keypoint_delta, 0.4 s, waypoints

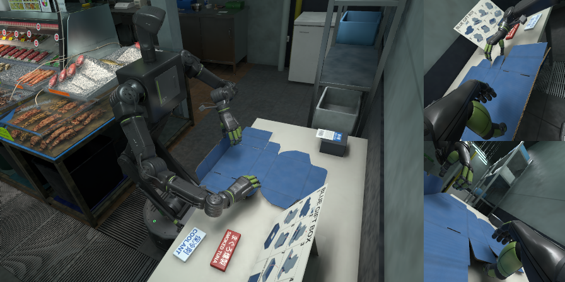R 91 830 749, 45 78 42, 58 -62 53, 57, tips 15 11 124, 21 82 125, 4 83 125, -12 83 122, -27 85 109. L 26 768 1020, 0 100 2, -47 -1 88, 60, tips 15 -9 124, 21 -84 126, 3 -84 125, -13 -85 122, -27 -87 110. Base. Camera 870, -4 60 80, 100 7 0

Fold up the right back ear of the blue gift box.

R500500499503498503498503499t500500500i500500500m500500500r500500500 L527543451516500504484499491t500500500i500500500m500500500r500500500l500500500 B500500500
